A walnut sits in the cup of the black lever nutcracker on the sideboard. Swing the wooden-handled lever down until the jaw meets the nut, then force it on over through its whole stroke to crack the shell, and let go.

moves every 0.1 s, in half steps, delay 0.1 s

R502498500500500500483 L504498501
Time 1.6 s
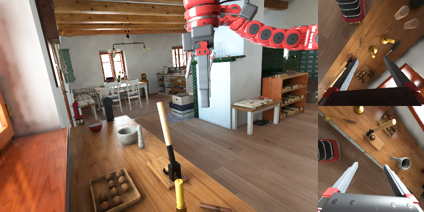C514 R543523451471595489413478544080e610474460 L525523341500600500470500405080e571462322

R492492490502498502500 L494492501501500504500
R476480477507492505466 L482484500500500512500
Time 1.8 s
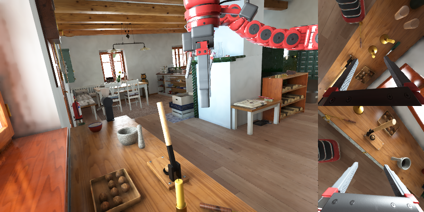C514 R542523451471595490413478544076e609474460 L525523342500600500470500405080e571461322

R453466458512486511500 L463470501502500523500
R434454440516482513467e473472472 L449458500502500531500e504516503
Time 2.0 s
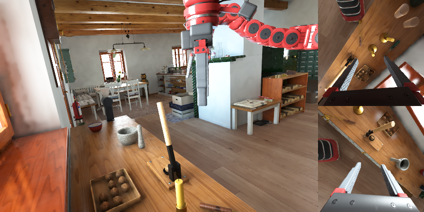C514 R539521448469595491412475541047e607471457 L523522342495600500470499405080e571461322

R423446426517478518500 L440448502501500537500
R419442416519478518479e441466419 L434440503502500541500
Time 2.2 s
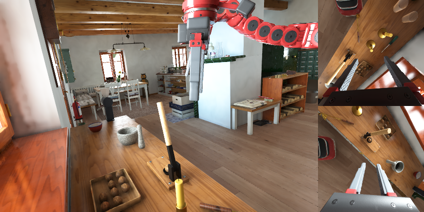C514 R533517443466594493411470534028e604468453 L518518342485599501470496405080e572462322

R420438413519478518500e442470413 L434436503502500541500e505508505
R422436409518478520486 L434428501502500541500
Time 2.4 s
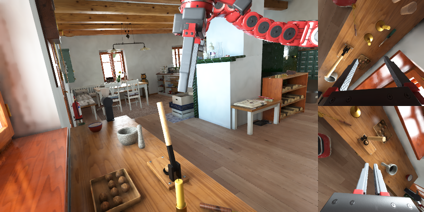C514 R524512434461592496411463525005e599466446 L511511342471596502471493405080e573463322

R427436406518478520500e452478405 L436422502502500541500
R431434405516478522500 L438418502502500541500
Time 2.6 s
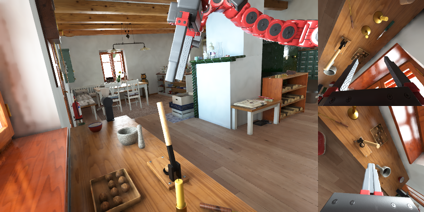C514 R520508429458591498411459520000e595462439 L507507342464593502471491405080e573463322

R436436400516478522500e456490395 L440412502502500543500
R440434400516480522500e460488392 L442410503502500543500e501512516
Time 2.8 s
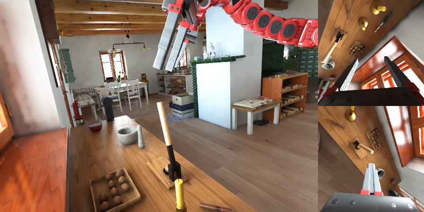C514 R513501419452588498413452510000e592461431 L500499343451587502473487405080e574462322

R451444407515482517500e469492398 L451416502502500539500e496520520
R460452423511486516500e478488416 L461428502502500531500e489522526
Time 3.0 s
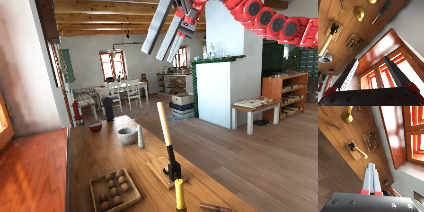C514 R508497411448585499415448504000e589460423 L496492343442581503474485405080e574463324

R474466448508490512500e487486442 L473450503502500523500e492516519
L487472504e493512515
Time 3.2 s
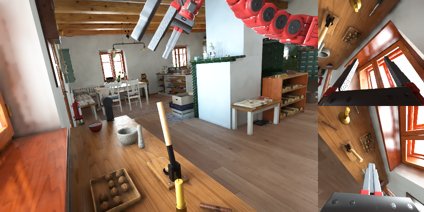C514 R506495406445584499416445500000e587459417 L493488343437578504475484404080e573464325

Le496506507
hold
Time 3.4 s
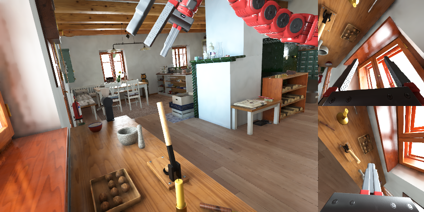C514 R505494406445583500417445500000e587459416 L493487343436577504475484405080e573465326

hold
L504498501
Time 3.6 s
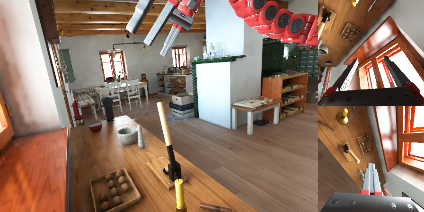C514 R505494406445583500417445500000e587459415 L493487343436577504475484405080e573465326

R502498500
R504498501
L505496503
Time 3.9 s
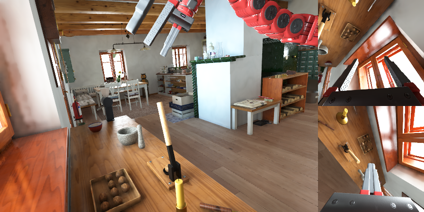C514 R505494406445583500417445500000e587459415 L493487343436577504475484404080e573465326

L507496504
L507496504
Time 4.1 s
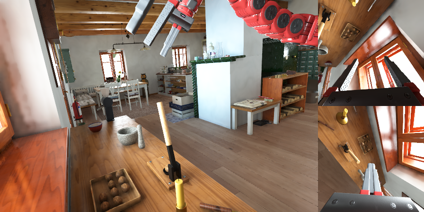C514 R505494406444583500417444500000e587459415 L493487343436577504475484405080e573465326

hold
hold
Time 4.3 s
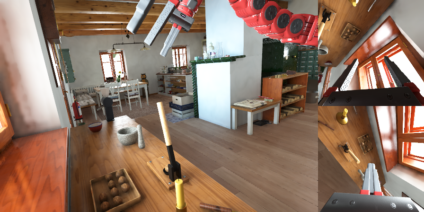C514 R505494406444583500417444500000e587459415 L493487343436576504475484405080e574465326

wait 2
R504504501e498500500 L504504503e495504503
R504514501e498510500 L504512503e496514501
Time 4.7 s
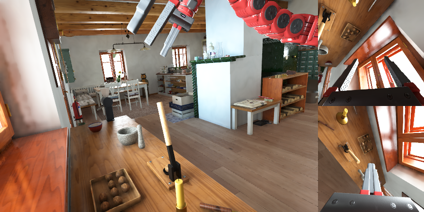C514 R505494406444583500417444500000e587459415 L493487343436577504475484404080e574465326

R504526503e498522500 L504524503e495524503
R504536503e498534500 L504536501e496538501
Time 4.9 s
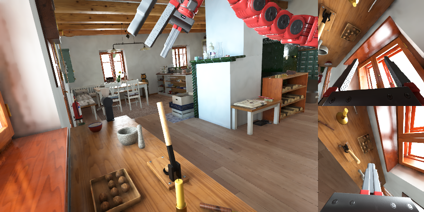C514 R506497406445583500417445500000e587461415 L494490343436577504475484404080e573467326

R502546502e498544500 L504546503e498548502
R504556501e498554500 L504556503e498558502
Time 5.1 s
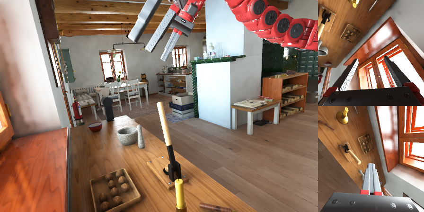C514 R505500406445583500417445500000e587465415 L493493343436577504475484404080e573471326

R504566501e498564500 L504566501e499566504
R504574501e498574502 L504574501e499574504
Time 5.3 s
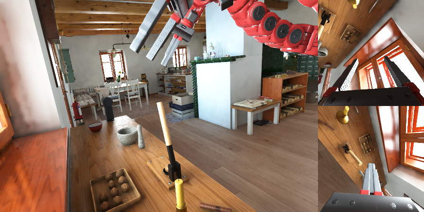C514 R505505406445583500417445500000e587470415 L493498343436577504475484404080e574476326

R504570501e498570500 L504568501e499568504
R504564503e498562500 L504562501e497562504
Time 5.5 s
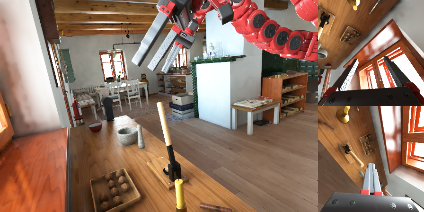C514 R505513406444583500417444500000e587477415 L494506343436577504475484405080e574482326

R504558503e498556502 L504556501e498558502
R504554503e498550502 L504552503e498554502
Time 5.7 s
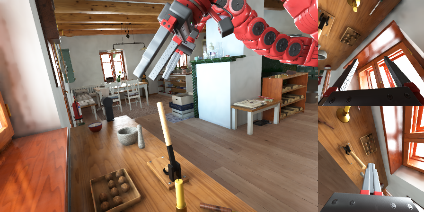C514 R505517406444583500417444500000e587482415 L494511343436577504475484405080e574487326

R504554501e498552500 L504552503e498554502
R504556503e498554500 L504554503e496556501
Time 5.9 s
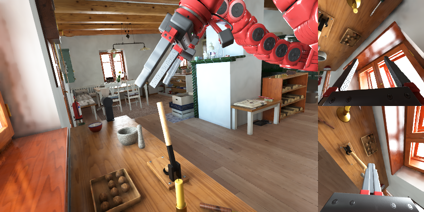C514 R505521406444583500417444500000e587486415 L494514343436577504475484404080e574491326

R504558501e498556500 L504556501e495558503
R504554501e498552500 L504556501e497556504
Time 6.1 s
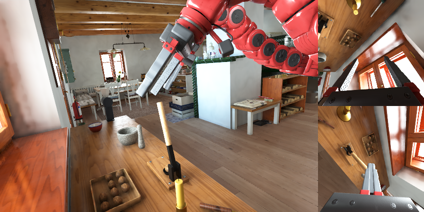C514 R505526406444583500417444500000e587491415 L494519343436577504475484404080e574496326

R504548501e498546500 L504548501e498550502
R504550503e498548502 L504550503e498550502
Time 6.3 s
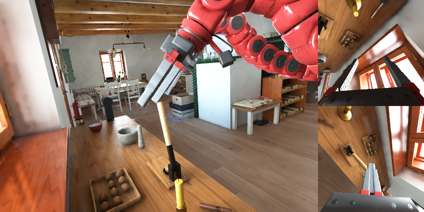C514 R505531406445583500417445500000e587495415 L494524343436577504475484405080e574501326

R504546503e498546502 L504546503e496548501
R504544501e500544502 L504544503e498546502
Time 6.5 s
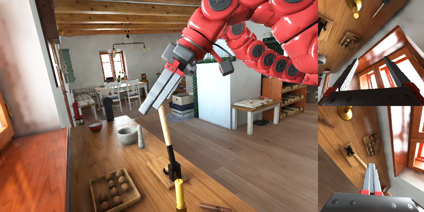C514 R505535406444583500417444500000e587499415 L494528343436577504475484404080e574505326

R504546503e498544500 L504544501e496548501
R504550501e498548500 L504548501e496552501
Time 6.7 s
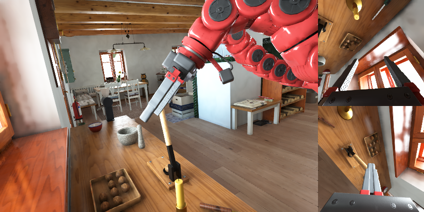C514 R505539406444583500417444500000e587503415 L494532343436577504475484404080e574509326

R504554503e498552500 L504552501e496554501
R504556501e498554500 L502556502e496556501
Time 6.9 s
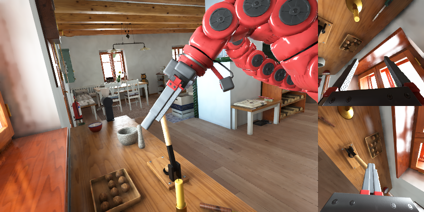C514 R505544406445583500417445500000e587508415 L494537343436577504475484405080e574513326

R504558501e498556500 L504558503e498558502
R504556501e498554500 L504556501e495558503
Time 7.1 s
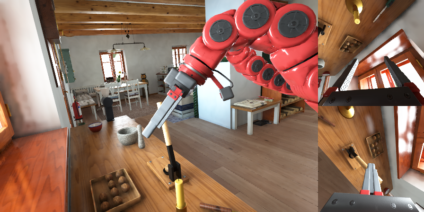C514 R506549406445583500417445500000e587513415 L494542343436577504475484404080e574518326

R504550501e498550500 L504550501e498554502
R504552503e498550502 L504550501e496554501
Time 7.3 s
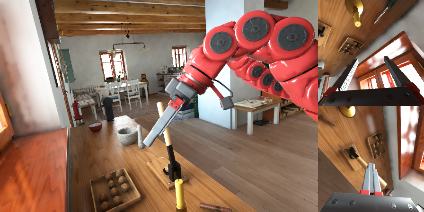C514 R506552406445583500417445500000e587517415 L494545343436577504475484404080e574522326

R504552501e498550502 L504552503e498554502
R502548500e500546502 L504546503e498548502
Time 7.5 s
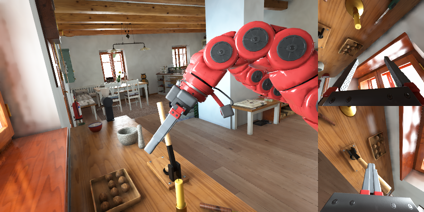C514 R506556406445583500417445500000e587522415 L494549343436577504475484404080e574527326

R502542502e500538500 L502542502e496544501
R504536503e500532500 L502534500e494538501
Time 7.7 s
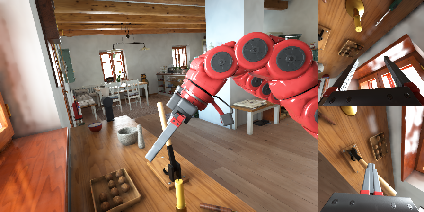C514 R505560406444583500417444500000e587525415 L494553343436577504475484404080e574531326

R504526503 L502526500e494530499
R504514501e500514500 L504516501e495520503
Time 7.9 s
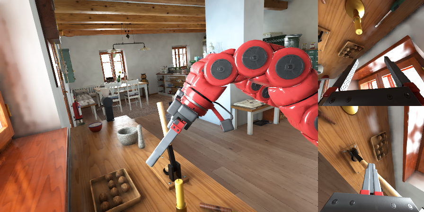C514 R506563406445583500417445500000e587528415 L494556343436577504475484404080e573534326

hold
R504500501
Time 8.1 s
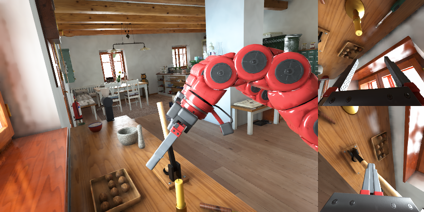C514 R506564406445583500417445500000e587529415 L494557343436577504475484404080e573535326

hold
hold
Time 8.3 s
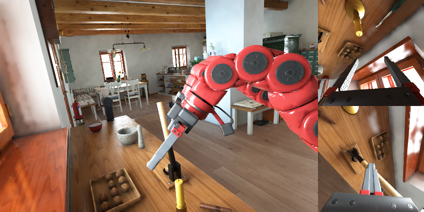C514 R506564406445583500417445500000e587529415 L494557343436577504475484405080e573535326

R492502521500502502500e493502507
R479504545501502504500e487512512
R458498577501508516500e486532528
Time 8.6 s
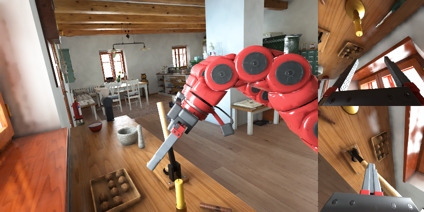C514 R505564407444583500417444500000e587529416 L494557343436577504475484404080e574535326

R445492601501512527500
R436492618501516535500
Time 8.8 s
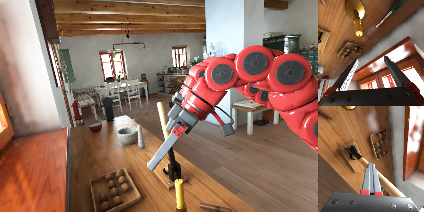C514 R501564413441581501419441501000e586532419 L494557343436577504475484404080e574535326

R433504623503516537500
R435520624503516537500
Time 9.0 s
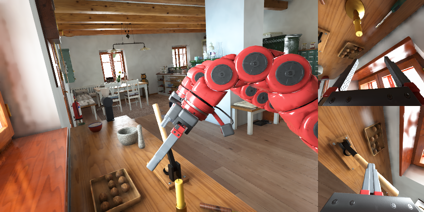C514 R496564422434575504425434505000e585537423 L494557343436577504475484404080e574535326

R440534618505516536500
R443552611504514531500
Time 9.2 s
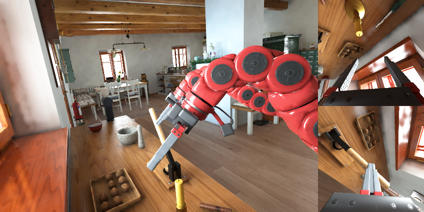C514 R490565432427568507432427507000e584543427 L494557343436577504475484404080e574535326

R448566606505514527500
R454582597503512525500
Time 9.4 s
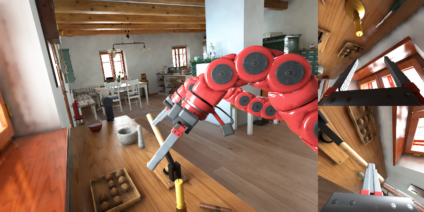C514 R484571443422561512440421509000e584549431 L494557343436577504475484404080e574535326

R461596584504510523500
R469606573504508519500
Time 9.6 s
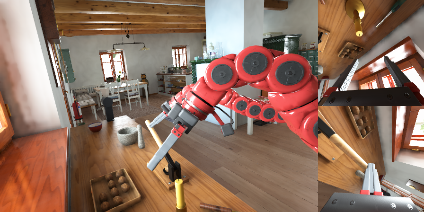C514 R481576448419557514444418510000e584556434 L494557343436577504475484405080e574535326

R475612562503506517500
R483610546502504513500
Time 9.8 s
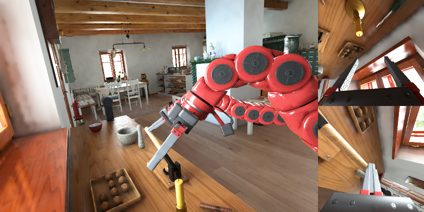C514 R478587456416552517449415510000e584562436 L494557343436577504475484405080e574535326

R490602531
R496582518
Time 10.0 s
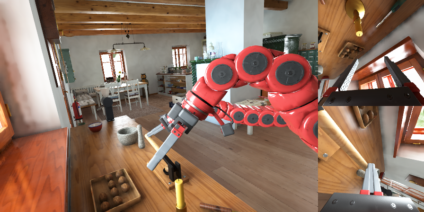C514 R477596459415550518451413510000e584567437 L494557343436577504475484405080e574535326

R502564511
R505552505
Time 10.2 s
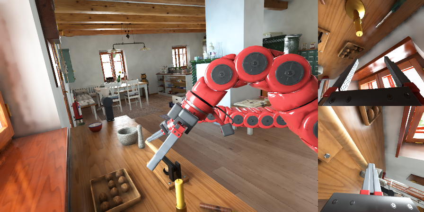C514 R476602460415549518452413510000e584570438 L494557343436577504475484404080e574535326

R504540503
R504534501
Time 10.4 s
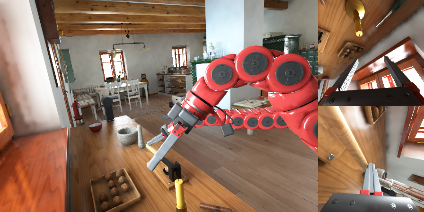C514 R476604460415549518452413510000e584572438 L494557343436577504475484404080e574535326

R506536499
R506538499
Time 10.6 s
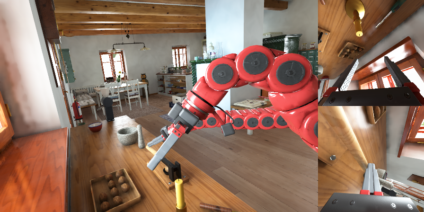C514 R476605460414547518454412510000e584572438 L494557343436576504475484404080e574535326

R506540499
R506542499
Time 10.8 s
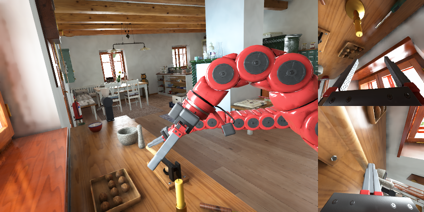C514 R476606460413546518455411509000e584573438 L494557343436576504475484404080e573535326

R506546499
R506546499
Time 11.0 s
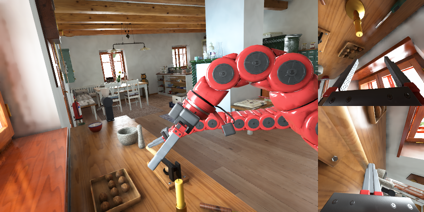C514 R476607460413546519455411509000e584574438 L494557343436576504475484404080e573535326

R506544499498500491500
hold
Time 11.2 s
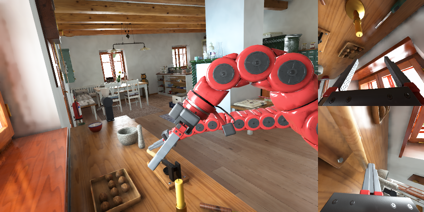C514 R476611460414548518453412510000e584574438 L494557343436577504475484405080e573535326

hold
hold
